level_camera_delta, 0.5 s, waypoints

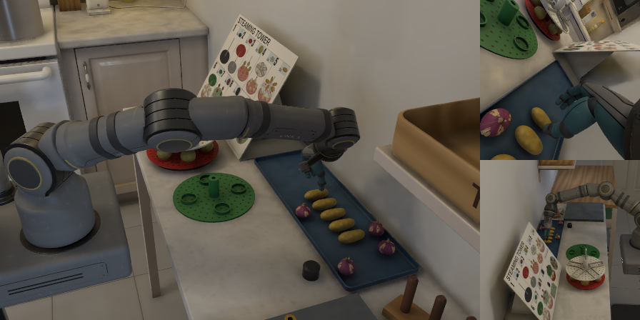R 174 585 864, 18 98 6, -33 0 94, 41, tips 13 13 105, 18 66 106, 3 66 106. Base. Camera 639, 0 53 85, 100 -1 0

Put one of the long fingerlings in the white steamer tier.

R503508498500499499500t500500500i500500500m500500500 B501500499
